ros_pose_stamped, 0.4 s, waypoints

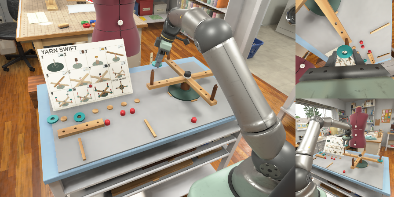R 664 56 233, 12 25 -96, -89 46 1, 50. Base. Camera -119 496 714, 70 -36 -62, -42 -91 5
pose: {position: {x: 0.6640, y: 0.0563, z: 0.2328}, orientation: {x: -0.515, y: 0.845, z: 0.078, w: 0.119}}
gripper: {position: 0.0505}
base: {forward: 0.0000, left: 0.0000, turn_left: 0.000}

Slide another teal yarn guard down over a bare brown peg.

pose: {position: {x: 0.6617, y: 0.0284, z: 0.2185}, orientation: {x: -0.498, y: 0.857, z: 0.065, w: 0.114}}
gripper: {position: 0.0406}
